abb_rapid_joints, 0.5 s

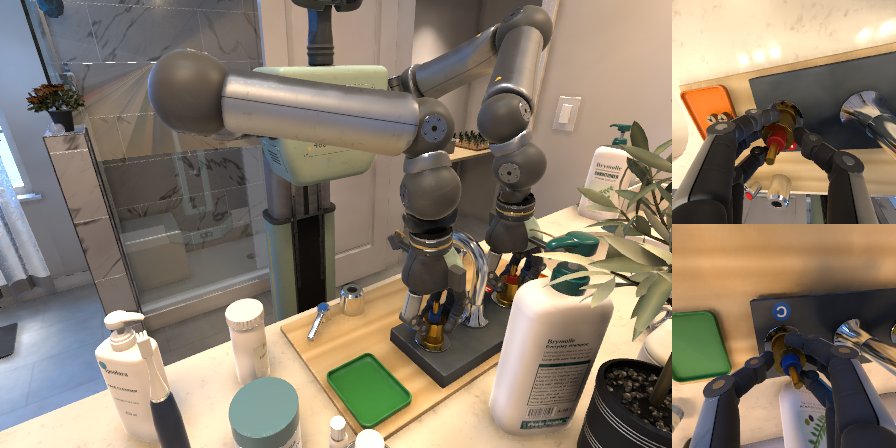R joints 103 28 -106 94 -72 14 67, 558 -99 83, 0 15 -99, -1 99 15, 28, tips 0 -19 144, 23 10 143, 0 28 147, -23 12 144. L joints 117 10 -128 92 -65 22 -117, 557 104 84, 2 15 -99, -25 -96 -15, 28, tips 0 18 144, 23 -13 144, 0 -28 147, -23 -10 144. Torso joints 757. Base. Camera 863 -469 467, -77 48 -41, 53 85 -1
T_ROB_R: MoveAbsJ [103.0,27.8,-105.8,94.1,-71.5,13.7,66.7], vmax, fine, tool0;
T_ROB_R: g_MoveTo 28.4;
T_ROB_R: Set_thumb [0.0,-18.5,144.0];
T_ROB_R: Set_index [23.0,9.7,143.4];
T_ROB_R: Set_middle [0.0,27.6,147.1];
T_ROB_R: Set_ring [-23.0,11.5,144.1];
T_ROB_L: MoveAbsJ [117.2,9.8,-127.9,92.5,-64.8,22.5,-117.0], vmax, fine, tool0;
T_ROB_L: g_MoveTo 28.4;
T_ROB_L: Set_thumb [0.0,18.3,144.3];
T_ROB_L: Set_index [23.0,-12.8,144.3];
T_ROB_L: Set_middle [0.0,-27.8,146.6];
T_ROB_L: Set_ring [-23.0,-10.0,144.3];
Set_torso [756.8];
Set_base [0.0,0.0,0.0];

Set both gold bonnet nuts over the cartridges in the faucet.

T_ROB_R: MoveAbsJ [103.9,28.9,-105.0,100.9,-71.7,6.2,118.2], vmax, fine, tool0;
T_ROB_R: g_MoveTo 13.9;
T_ROB_R: Set_thumb [0.0,3.1,134.6];
T_ROB_R: Set_index [23.0,8.8,143.1];
T_ROB_R: Set_middle [0.0,-3.8,135.0];
T_ROB_R: Set_ring [-23.0,4.9,141.4];
T_ROB_L: MoveAbsJ [121.9,13.3,-131.3,101.6,-56.3,16.8,-157.5], vmax, fine, tool0;
T_ROB_L: g_MoveTo 13.6;
T_ROB_L: Set_thumb [0.0,-2.9,135.1];
T_ROB_L: Set_index [23.0,-6.1,141.3];
T_ROB_L: Set_middle [0.0,2.2,134.7];
T_ROB_L: Set_ring [-23.0,-9.6,143.8];
